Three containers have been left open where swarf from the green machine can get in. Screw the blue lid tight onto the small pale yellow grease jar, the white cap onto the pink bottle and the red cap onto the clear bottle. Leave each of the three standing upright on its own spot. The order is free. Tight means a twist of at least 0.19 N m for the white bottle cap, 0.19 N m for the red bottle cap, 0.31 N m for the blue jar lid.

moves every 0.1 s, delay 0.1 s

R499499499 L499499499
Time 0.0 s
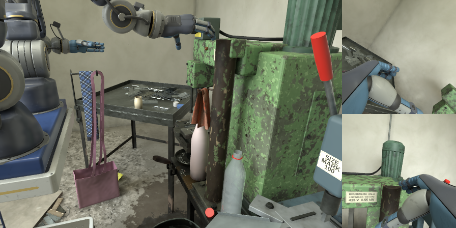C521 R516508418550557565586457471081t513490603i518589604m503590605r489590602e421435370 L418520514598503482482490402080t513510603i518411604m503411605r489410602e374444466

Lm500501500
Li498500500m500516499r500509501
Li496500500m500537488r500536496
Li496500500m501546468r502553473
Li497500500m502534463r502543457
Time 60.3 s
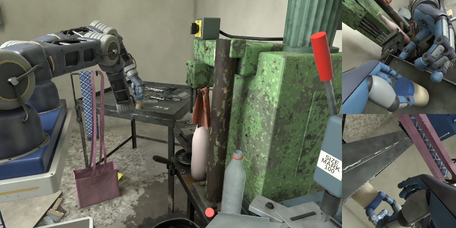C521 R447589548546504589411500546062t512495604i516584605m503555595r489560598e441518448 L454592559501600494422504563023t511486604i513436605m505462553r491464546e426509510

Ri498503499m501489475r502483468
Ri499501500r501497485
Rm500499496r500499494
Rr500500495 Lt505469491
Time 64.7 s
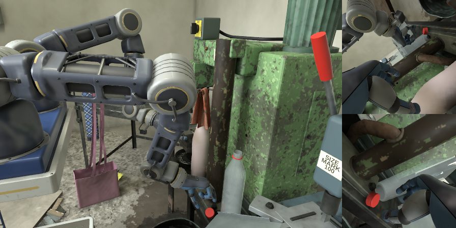C521 R529634401537591482593465512028t513512605i513567605m505536562r492534555e500528368 L510597450592534520479500598045t513500604i513421605m505464562r491467555e456499484

hold
Li500499500m500500501
Lt500502500i501496500m499499511r500500505
Lt500506500i503493500m499487530r499497525
Lt500508499i504493499m498462539r498473544
Lt500508499i504494499m499455529r499450539
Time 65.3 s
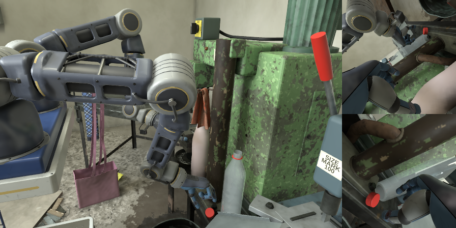C521 R529634401537591482593465512028t513512605i513567605m505536562r492534555e500528368 L510597450592534520479500598051t513503604i514417605m504462576r491468564e456499484

Lm499462512r499452520
Lm500479502r499469503
Lm500490500r500486499
Lr500493499
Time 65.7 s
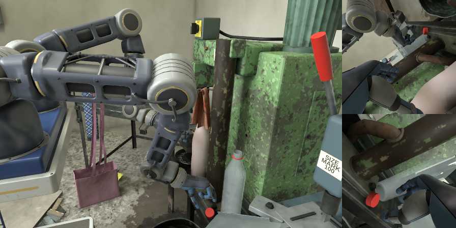C521 R529634401537591482593465512028t513512605i513567605m505536562r492534555e500528368 L510597450592534520479500598080t513511603i518411604m503413606r490415603e456499484

R501502500499499499500
R501507501498496497500
R502514503496492495500
R504518505495489494500
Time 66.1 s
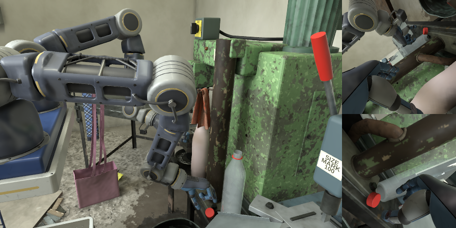C521 R529637401540590482591463517028t513512605i513567605m505536562r492534555e499532370 L510597450592534520479500598080t513511603i518411604m503411606r490410602e456499484

R505519505496491495500
R505517504498495497500
R505513503
R503509502
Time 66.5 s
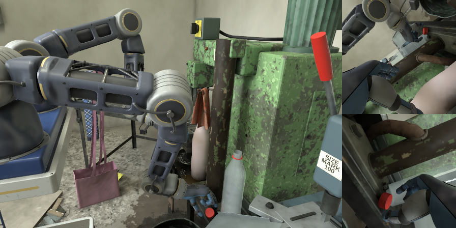C521 R532645403547586482587459528028t513512605i513567605m505536562r492534555e498540374 L510597450592534520479500598080t513511603i518411604m503411606r490410602e456499484

R502505501
hold
hold
R499499500t500503500i500499500
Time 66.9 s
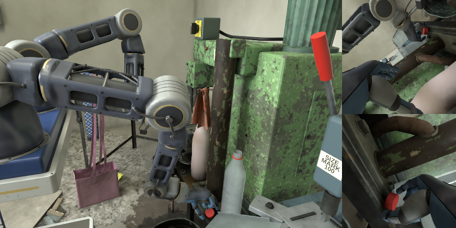C521 R533647403547586482587459528028t513512605i513567605m505536562r492534555e498541374 L510597450592534520479500598080t513511603i518411604m503411606r490410602e456499484

Rt500507500i500495500
hold
Rt500505500i500495500
Rt500506500i500495500
Ri500495500
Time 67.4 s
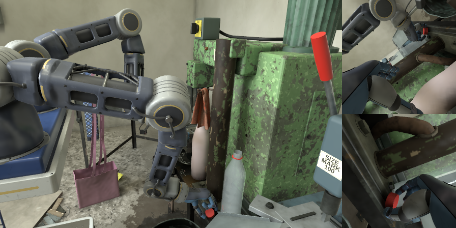C521 R533647403547586482587459528018t513518605i513562605m505536562r492534555e498541374 L510597450592534520479500598080t513511603i518411604m503411606r490410602e456499484

Ri500497500
Rt500509498i501491498m500500499r500500499
Rt501517495i502483495m500500497r500500497
Rt502523492i503477492
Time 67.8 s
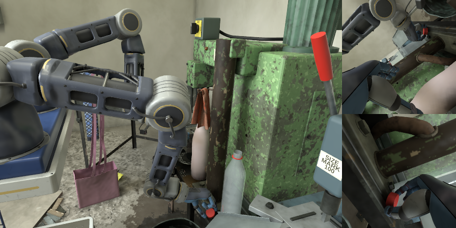C521 R533647403547586482587459528015t513521605i513560606m505536562r492534555e498541374 L510597450592534520479500598080t513511603i518411604m503411606r490410602e456499484

Rm500500497
Rt502523492i503477492m500500497r500500498
Rr500500498
Rm500500497r500500498
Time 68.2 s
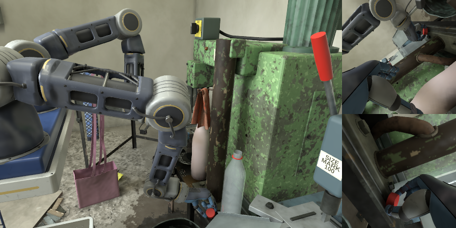C521 R533647403547586482587459528013t513522605i512559605m505536557r492534551e498541374 L510597450592534520479500598080t513511603i518411604m503411606r490410602e456499484

hold
Rm500500498r500500498 L500499499
R497492497 L501502492501499500500
R493482493m500501498r500501498e503486493 L503506482501497499500
R489469489499495499500e505472488 L505510473501496499500
